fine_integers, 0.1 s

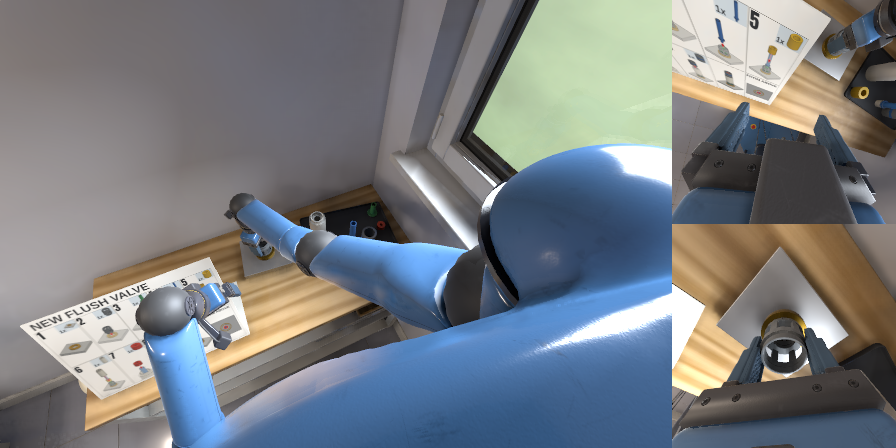R 618 -37 74, 0 0 -100, 71 -70 0, 56. L 401 116 260, 33 -10 -94, 9 -99 14, 94. Base. Camera 89 -35 900, 48 -27 -83, -50 -87 0
61837,-3712,7412,28994,12091,29,5611,40141,11560,25995,29735,1708,4977,9400,0,0,0

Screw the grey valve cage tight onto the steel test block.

61700,-3737,6890,30389,8220,-58,6911,40294,11549,25932,29738,1708,4956,9400,10,-3,1
